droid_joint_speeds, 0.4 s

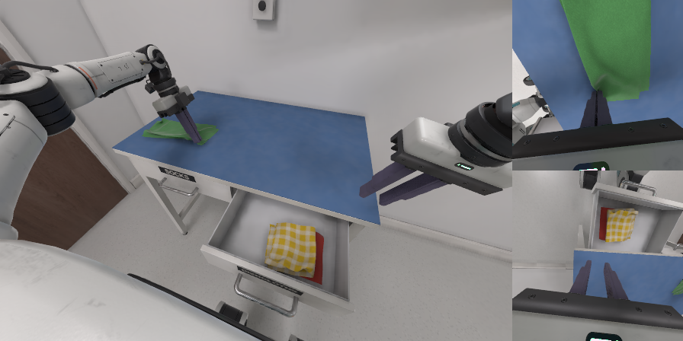R joints 98 47 -79 118 95 -88 73, 430 -128 866, 21 20 -96, -1 98 21, 31. L joints 97 48 -103 45 -63 89 87, 571 415 777, 0 -31 -95, 100 1 0, 2. Torso joints 184. Base. Head 20 46. Camera 146 27 1155, 66 24 -72, 34 -94 0

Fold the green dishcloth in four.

[0.00, 0.00, 0.00, 0.00, 0.00, 0.00, 0.00, 0.76, 0.03, 0.04, 0.00, 0.10, -0.01, -0.01, 0.06, 0.97, 0.000, 0.000, 0.000, 0.000, 0.00, 0.00]
